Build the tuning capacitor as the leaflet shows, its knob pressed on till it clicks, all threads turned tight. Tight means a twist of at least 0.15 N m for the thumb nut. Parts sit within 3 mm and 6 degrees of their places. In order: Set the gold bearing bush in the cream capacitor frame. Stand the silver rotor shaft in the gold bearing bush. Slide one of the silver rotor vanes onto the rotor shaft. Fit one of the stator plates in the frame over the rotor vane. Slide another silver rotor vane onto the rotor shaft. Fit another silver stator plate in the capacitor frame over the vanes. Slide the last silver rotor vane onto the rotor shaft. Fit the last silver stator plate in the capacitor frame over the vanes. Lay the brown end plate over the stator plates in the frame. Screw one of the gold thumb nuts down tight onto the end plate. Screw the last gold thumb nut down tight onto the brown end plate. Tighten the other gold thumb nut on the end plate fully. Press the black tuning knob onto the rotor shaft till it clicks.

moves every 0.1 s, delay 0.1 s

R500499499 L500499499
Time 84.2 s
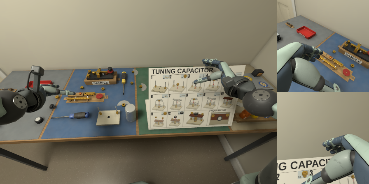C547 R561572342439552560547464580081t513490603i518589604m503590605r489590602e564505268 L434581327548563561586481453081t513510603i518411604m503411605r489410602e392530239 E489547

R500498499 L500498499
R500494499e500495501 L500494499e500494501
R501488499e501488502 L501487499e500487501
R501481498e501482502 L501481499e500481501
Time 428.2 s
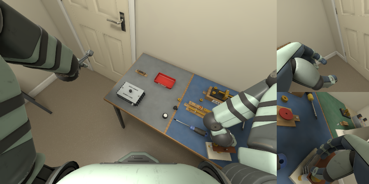C558 R605664279500600500600500503026t510520604i520559605m505559606r492534556e601562295 L437603355519583553581517443018t513482605i513439606m506463562r491466555e458510278 E500558

Rt500499501
Rt501499501
R499500499t501501501i500497500m500497500
R499502500t502505499m500497499
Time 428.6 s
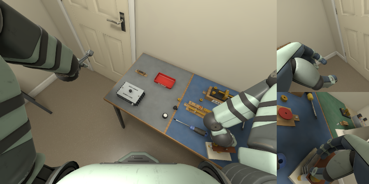C558 R605664279500600500600500503028t511519605i520559605m505559606r492534556e600562295 L437603355519583553581518443018t513482605i513439606m506463562r491466555e457510279 E500558

R499504500t502514497i499493499m500493498r500500498
Rt501502500i500499500m500499500r500501500
Rr500500501
Rr500500501
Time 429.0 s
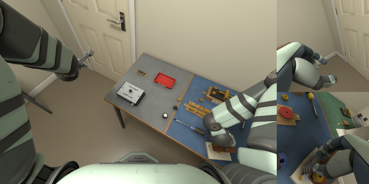C558 R605665279500600500600500503018t513525604i520555605m505555605r492534555e600563296 L437603355519583553581518443018t513482605i513439606m506463562r491466555e457510279 E500558

Rt500497500
Rt500502500i500497500m500498500
Rt500506500i500495500m500495500
Rt500505500i500494500m500495500
Rt500505500i500494500m500495500
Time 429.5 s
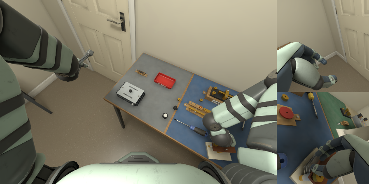C558 R605665279500600500600500503012t513527605i520552606m505552605r492534556e600563296 L437603355519583553581518443018t513482605i513439606m506463562r491466555e457510279 E500558

Rt500505500i500494500m500495500
Ri500494500m500495500
Rt500505500i500494500m500495500
Rt500505500i500495500m500495500
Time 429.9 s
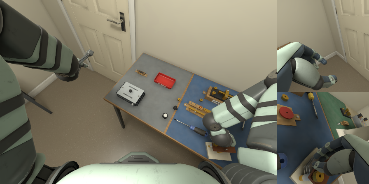C558 R605665279500600500600500503001t513532605i520545606m505546606r492534556e600563296 L437603355519583553581518443018t513482605i513439606m506463562r491466555e457510279 E500558

R499500499t500505500m500495500
R499502499t500506498i499495498m500497498
R499504499t501513495i498493497m499494497r500500498
Rt501510496i498495498
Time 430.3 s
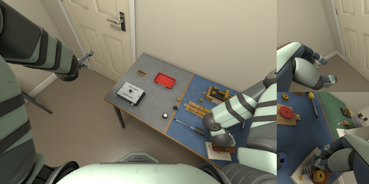C558 R605666279500600500600500503000t513536604i520541605m505542604r492534555e600564296 L437603355519583553581518443018t513482605i513439606m506463562r491466555e457510279 E500558

R499501499500502500500t500504499i499498500m500498500r500500497
R499500499500509500500
R499500499501516500500r500500498
R499501499501519500500t501504499r500501498
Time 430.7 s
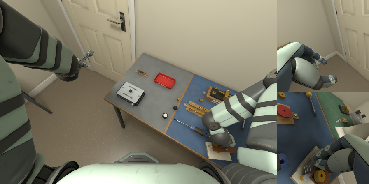C558 R605666279500600500600500492000t512535605i520541605m505541605r492534552e600563296 L437603355519583553581518443018t513482605i513439606m506463562r491466555e458510279 E500558

R499501499500520500500t501504499i500499500m500499500r500501499
R499501500500520501500r500500501
R499501500501520501500
R499501500501520500500
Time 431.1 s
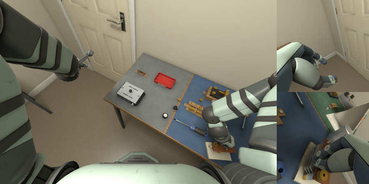C558 R605666279500600500594500465000t513535605i520542605m505541605r492534552e601561294 L437603355519583553581518443018t513482605i513439606m506463562r491466555e458510279 E500558

R499501499500520500500r500500501
R498501499500520500500
R498501500501520501500
R499501500501519500500e509501493
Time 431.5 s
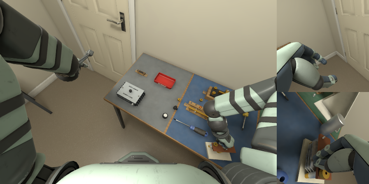C558 R605666279500600500580500440000t513535605i520542606m505541605r492534553e604560292 L437603355519583553581518443018t513482605i513439606m506463562r491466555e458510279 E500558

R499501500501517500500t500503499
R499500498500510500500
hold
hold
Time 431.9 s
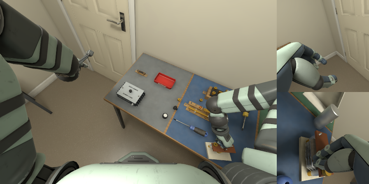C558 R605667279500600500570500429000t513535605i520542605m505541605r492534553e606561290 L437603355519583553581518443018t513482605i513439606m506463562r491466555e457510279 E500558

hold
R499493498t500502499i499500500m500501500
R500486498t500495500i501507501m500508501r500500501
R500482499t500487500i502516501m500515500r500500502
R499483499t500484500i501514499m500517500e499485497
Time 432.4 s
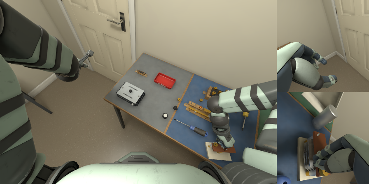C558 R605663279500600500570500429000t513533605i520544606m505546605r492534554e607557288 L437603355519583553581518443018t513482605i513439606m506463562r491466555e457510279 E500558

R499490499t500487500i499514499e497490500
R499496500i499508499
hold
hold
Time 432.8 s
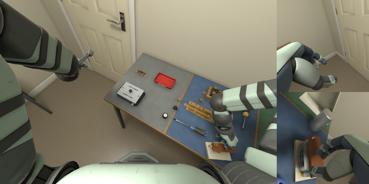C558 R605660279500600500570500429028t513519605i520560606m505560605r492534555e606554288 L437603355519583553581518443018t513482605i513439606m506463562r491466555e458510279 E500558

hold
hold
R493499494
R488499490
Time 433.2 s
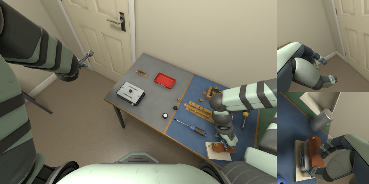C558 R604660278500600500570500429030t513518605i520561606m505560605r492534555e606555289 L437603355519583553581518443018t513482605i513439606m506463562r491466555e457510279 E500558

R486501489
R488504490
R492510493
R497513497
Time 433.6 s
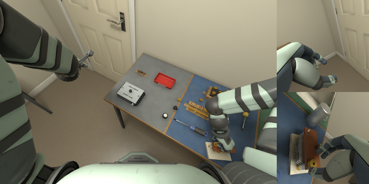C558 R600662275500600500570500429030t513518605i520561606m505560605r492534555e604557291 L437603355519583553581518443018t513482605i513439606m506463562r491466555e458510279 E500558

R499509499
hold
hold
hold
Rt500501500i500499500m500499500
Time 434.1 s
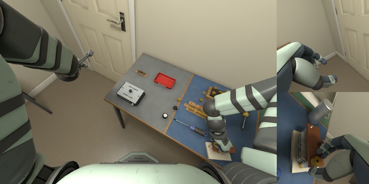C558 R599664275500600500570500429030t513518605i520561606m505560605r492534555e603559292 L437603355519583553581518443018t513482605i513439606m506463562r491466555e457510279 E500558

R500499499500499500500
R500500499500497500500
R499500499500493500500
R499499499500482500500
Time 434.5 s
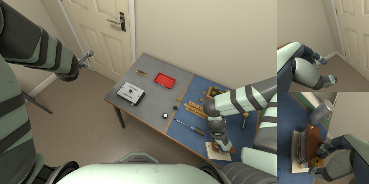C558 R600664275500600500572500431028t513519605i520560606m505559605r492534555e603559292 L437603355519583553581518443018t513482605i513439606m506463562r491466555e457510279 E500558

R499499499500471500500
R499499499500466499500
R498499499500467499500e484512513
R498499499500479500500
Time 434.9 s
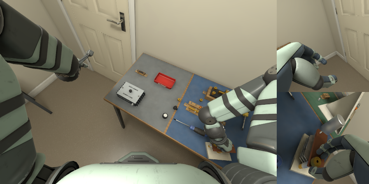C558 R600664275500600500595500470028t513519605i520560606m505559605r492534555e596562298 L437603355519583553581518443018t513482605i513439606m506463562r491466555e458510279 E500558

hold
hold
hold
hold
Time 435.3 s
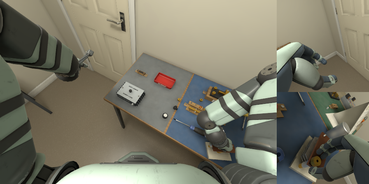C558 R599664275500600500597500477028t513519605i520560606m505559605r492534555e596563299 L437603355519583553581518443018t513482605i513439606m506463562r491466555e457510279 E500558

hold
R500500499
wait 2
R500499499
hold
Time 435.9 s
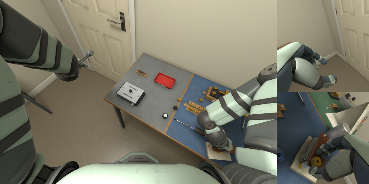C558 R600664275500600500597500476028t513519605i520560606m505559605r492534555e596563298 L437603355519583553581518443018t513482605i513439606m506463562r491466555e457510279 E500558

hold
R499501499t500503500i500497500m500497500
R499502499t500507498i499496499m500497499
R499502499t500502500i500498500m500499500
Rt500504499i500497499m500499499
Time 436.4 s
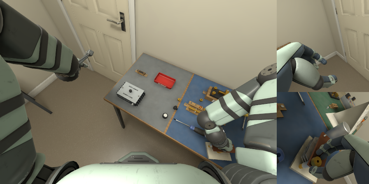C558 R600665275500600500597500476021t513523604i520557605m505557605r492534555e596563299 L437603355519583553581518443018t513482605i513439606m506463562r491466555e457510279 E500558

Rt501512497i499494499m500495499r500500499
Rt500501500i500499500m500500501r500499500
Rt500496501m500501501
Rm500499501
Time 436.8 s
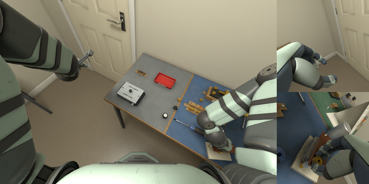C558 R600665275500600500597500476017t513526604i519554605m505555605r492534555e596564299 L437603355519583553581518443018t513482605i513439606m506463562r491466555e458510278 E500558

Rm500495500r500500501
hold
Rm500495500
Rt500505499i500499500m500498499
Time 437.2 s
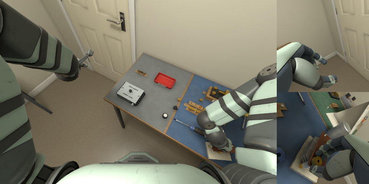C558 R600665275500600500597500476019t513522605i520555605m505552606r492534556e596564299 L437603355519583553581518443018t513482605i513439606m506463562r491466555e457510279 E500558

Rt501515496i499494498m500494497r500500498
Rt502523492i499490497m500490495
Rt502520493r500500497
Rt501515495i499495499m499491496
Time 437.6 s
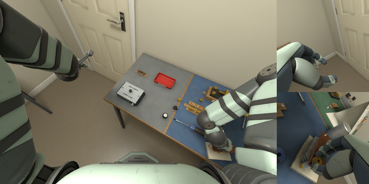C558 R600665275500600500597500476012t514527604i520551604m506552605r492534553e596564299 L437603355519583553581518443018t513482605i513439606m506463562r491466555e458510279 E500558

Rr500500498
R500502500t500514495r500500498
R500504499r500500498
Rt501516495i500495498m500491496r500500498
R499502499500501500500t501518494i499494498m500490496r500500498
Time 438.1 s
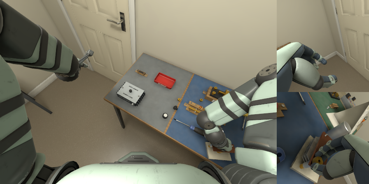C558 R600666275500600500597500477012t514527604i519551604m505551605r492534551e596564299 L438603355519583553581517443018t513482605i513439606m506463562r491466555e458510279 E500558

R499502499500507500500t501520492i499492497m500489495r500500498
R499502499500515500500t501521491m500488495r500501498
R499502499501519501500
R499502499501520501500r500501499
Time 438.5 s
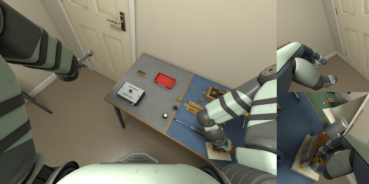C558 R600666275501600500593499464011t513527603i519550604m506552605r492534548e596563298 L437603355519583553581518443018t513482605i513439606m506463562r491466555e458510279 E500558

R500502499500520501500
R499502498500520500500
R499502498500520500500t505521492i499494498m498486494r500501499
R499502498500519501500
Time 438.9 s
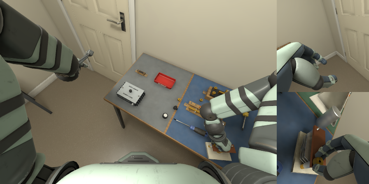C558 R600666275501600500578499437011t509527603i520549603m507553605r492535548e601561294 L437603355519583553581518443018t513482605i513439606m506463562r491466555e458510279 E500558

R499502498500513501500
Rt508521491i499495498
hold
Rt509522491
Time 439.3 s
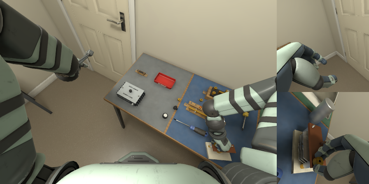C558 R600666275500600500570500429010t509528603i520549604m506552605r492536547e603560293 L437603355519583553581518443018t513482605i513439606m506463562r491466555e458510279 E500558

R499501499t507516495i498496499m498489496
R499499499t502505499i499498500m499496499
R499497498500499500500t500499500i500499500m501500500
R499495498500497500500t500499500i500500499m501500500
R499495498500493500500i500501499m501501499
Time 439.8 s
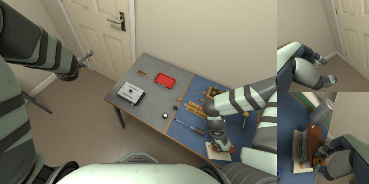C558 R600665275500600500571500430013t508526603i521550604m506553606r492536547e602560293 L437603355519583553581518443018t513482605i513439606m506463562r491466555e457510278 E500558

R499496499501483500500t500500499
R499498499500472500500t500498499i500503500m500503499e488505510
R499499499500466499500t502495500i500506501m500506500r500499502
R499499499500467499500t503495501i500507501m499505500r500499504
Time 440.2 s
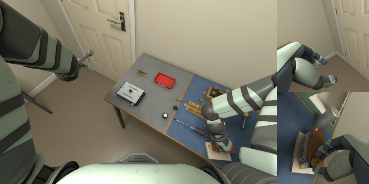C558 R600664275500600500588500453017t508524603i520552603m507556605r492536547e598561297 L437603355519583553581518443018t513482605i513439606m506463562r491466555e458510278 E500558

R499499499500479500500i500505501r500499504
Rt502498501r500499505
Ri500502501r500499505
hold
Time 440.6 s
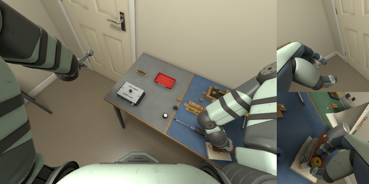C558 R600664275500600500597500477027t511519604i520558605m506560605r492534552e595562299 L437603355519583553581518443018t513482605i513439606m506463562r491466555e458510278 E500558

R499500499t501501500i499500500m500499500
R499501499t501502500
R499503499t501510498i499495499m499496499r500500499
Rt500502500i500498500m500498500r500500501
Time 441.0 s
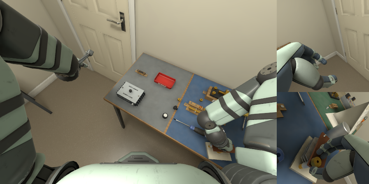C558 R600664275500600500597500476026t512521604i520559605m506559605r492534555e595563299 L437603355519583553581518443018t513482605i513439606m506463562r491466555e457510278 E500558

R499501499t501506499i500498500m500497499r500500499
Rt501513496i499494499m500493498r500500498
Rt502522492i499489497m499489496
Rt502517494i499492498m499493498r500500498
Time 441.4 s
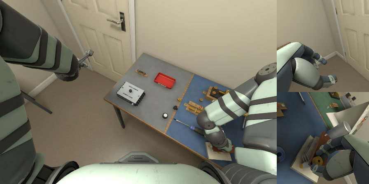C558 R599665275500600500597500476014t513527603i519553604m505554604r492534554e595563299 L437603355519583553581518443018t513482605i513439606m506463562r491466555e458510278 E500558

Rt502518493i499493498m500492497r500500498
Rr500500498
R500501498t502520492i499491497m500490496r500500498
R500503498t501520492r500500498
R500503498t501521492r500500498
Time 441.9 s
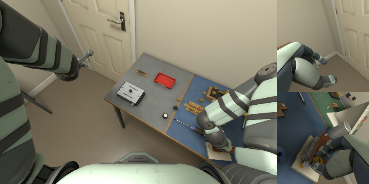C558 R600665275500600500597500476011t514528603i519552604m505553604r492534551e595564299 L437603355519583553581518443018t513482605i513439606m506463562r491466555e458510278 E500558

R500503498500501500500r500500498
R500503498500507500500
R500502498500515500500
R500502498500519501500r500501499e512498491
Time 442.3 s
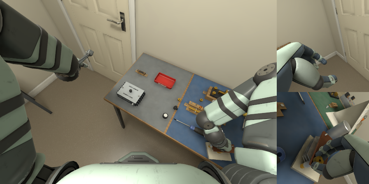C558 R600666275501600500595499470011t514529603i519551604m505553603r492534549e596563299 L438603355519583553581517443018t513482605i513439606m506463562r491466555e458510278 E500558

R500502498500520501500
R500502498500520501500
R499502497500520500500
R499502497500520500500t505522491i499494498m499489496r500501499
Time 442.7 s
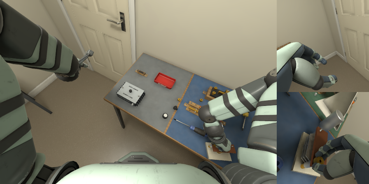C558 R600666275500600500584500445011t510528603i519550603m505554604r492535548e600562295 L437603355519583553581518443018t513482605i513439606m506463562r491466555e458510278 E500558

R499502497500519501500
R499502497500513501500
hold
hold
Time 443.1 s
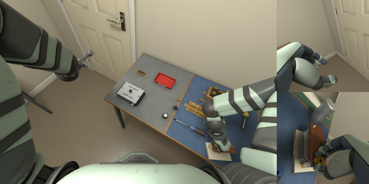C558 R600666275500600500571500429010t509529603i520550604m505553604r492536547e603561293 L437603355519583553581518443018t513482605i513439606m506463562r491466555e458510278 E500558

Rt509521491r500501500
R499501497t507516494i499496499m500491497
R499499497t502506499i500498500m500497499r499500500
R500497497t499500500i499500500m500500499r500499500
R500493497t500499500i499500500m500501500
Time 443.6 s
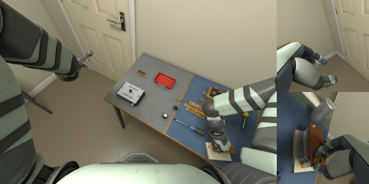C558 R600666275500600500571500429012t509528603i520551604m505554604r491536547e603560292 L437603355519583553581518443018t513482605i513439606m506463562r491466555e458510278 E500558

R499488497i500501500
R499483498t501500499i500501499m500501500
R499482499t500497500i500503500m500503500
R499488500t502492501i500507501m500506501r500499504
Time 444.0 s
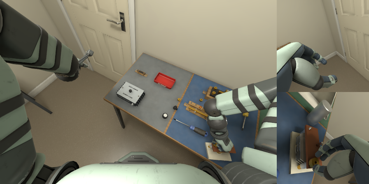C558 R600661275500600500570500429014t509527603i520552604m505555604r492535547e604555290 L437603355519583553581518443018t513482605i513439606m506463562r491466555e457510279 E500558

Rt503493501m500505501r500499506
Rt503495501i500505501m500502501r500499506
R499500499r500499505
R498499500501499500500t501498500i500502500m500501500
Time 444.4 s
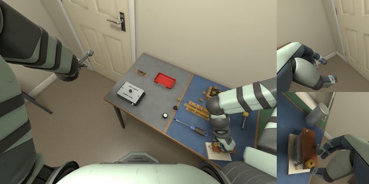C558 R600659275500600500570500429027t512520604i520559605m505560605r492534553e604555290 L437603355519583553581518443018t513482605i513439606m506463562r491466555e457510279 E500558

R497497504501492500500r500500502
R495495509500485500500i500501500
R494494512500481499500e478493516
R493494513500480499500e476492516
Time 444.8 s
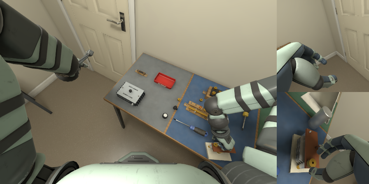C558 R599658278500600500580500439030t512518604i520560605m505561605r492534555e599553294 L437603355519583553581518443018t513482605i513439606m506463562r491466555e457510279 E500558

R494495513500480500500e480493512
R495495512500480500500
R495494512500481500500
R495494512500480500500
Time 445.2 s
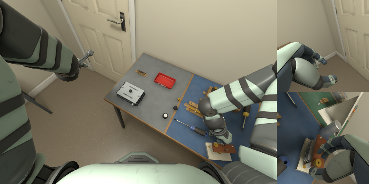C558 R597656283500600500593500464030t512518604i520560605m505561605r492534555e592550298 L437603355519583553581518443018t513482605i513439606m506463562r491466555e458510278 E500558

R494495513500480500500
R494495513500481500500
R494495513501481500500
R494495512501480500500e487494504
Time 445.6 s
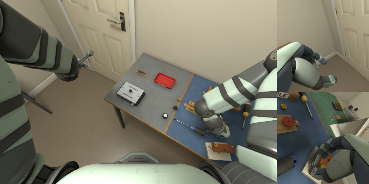C558 R595654289500600500600500492030t512518604i520560605m505561605r492534555e588549300 L437603355519583553581518443018t513482605i513439606m506463562r491466555e458510278 E500558

R495495512500480500500e483492504
R495495512500481499500e488493503
R494495513500481500500
R494496513500480500500
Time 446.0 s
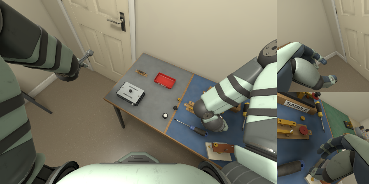C558 R593652294500600500598500520030t512518604i520560605m505561605r492534555e584546301 L437603355519583553581518443018t513482605i513439606m506463562r491466555e458510278 E500558

R495496512500480500500
R495496512500481500500
R495496512501481500500
R494497513501481500500
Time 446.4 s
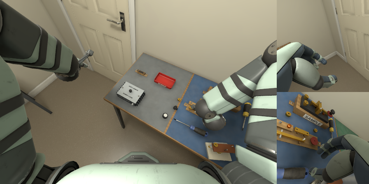C558 R590650300500600500588500547030t512518604i520560605m505561605r492534555e586544299 L437603355519583553581518443018t513482605i513439606m506463562r491466555e458510278 E500558

R494498513500480499500
R495498513500480500500
R495498512500480500500
R495498513500480500500e537500473
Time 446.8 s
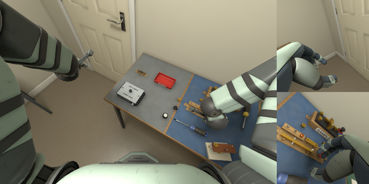C558 R589650305500600500574500567030t512518604i520560605m505561605r492534555e592542295 L437603355519583553581517443018t513482605i513439606m506463562r491466555e458510278 E500558

R494498513500480500500e539504469
R494499512500480500500e540508464
R494500512500480500500e537511463
R495500512500481500500e531513466
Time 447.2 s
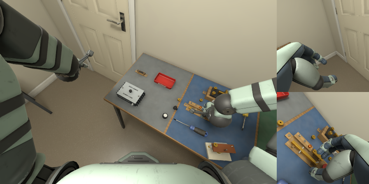C558 R586650312500600500550500587030t512518604i520560605m505561605r492534555e611544278 L437603355519583553581518443018t513482605i513439606m506463562r491466555e457510279 E500558

R496499508500488500500e518509479
hold
hold
hold
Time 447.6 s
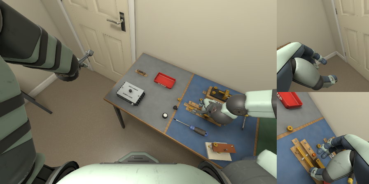C558 R585650315500600500537500593030t512518604i520560605m505561605r492534555e615547273 L437603355519583553581518443018t513482605i513439606m506463562r491466555e457510279 E500558

hold
hold
R500499497
hold
